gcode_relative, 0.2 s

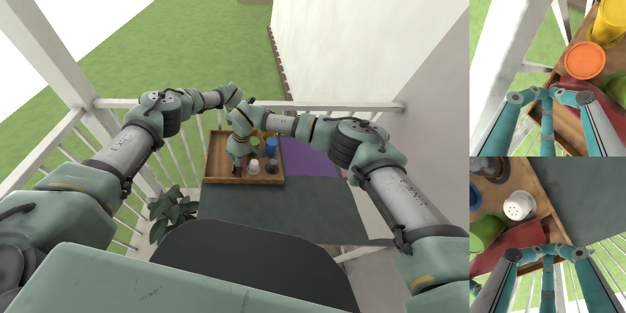R 520 95 138, 8 12 -99, -65 76 4, 0, tips 0 -8 145, 7 1 143, -7 5 145. L 749 136 138, 47 -2 -88, -31 -94 -14, 0, tips 0 10 144, 6 -3 143, -5 -3 144. Base. Head 12 52. Camera 98 16 706, 61 12 -79, 20 -98 0

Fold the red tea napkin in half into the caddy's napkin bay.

T1 G91 G1 X-1.6 Y8.6 Z-9.0
T2 G91 G1 X-1.5 Y8.5 Z-8.5
